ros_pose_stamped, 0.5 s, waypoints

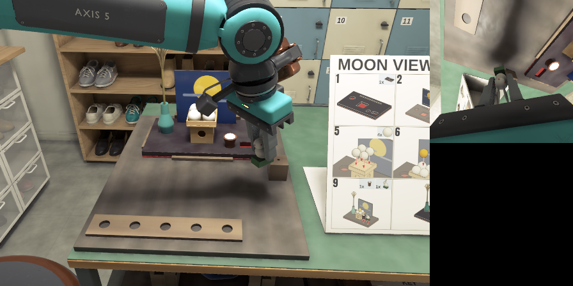R 629 330 111, 13 20 -97, -84 55 0, 25. Camera 729 -166 433, -31 79 -53, 93 36 0
pose: {position: {x: 0.6292, y: 0.3300, z: 0.1114}, orientation: {x: -0.473, y: 0.873, z: 0.059, w: 0.105}}
gripper: {position: 0.0248}

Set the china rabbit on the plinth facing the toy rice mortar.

pose: {position: {x: 0.5727, y: 0.3978, z: 0.1385}, orientation: {x: -0.290, y: 0.949, z: 0.037, w: 0.116}}
gripper: {position: 0.0189}
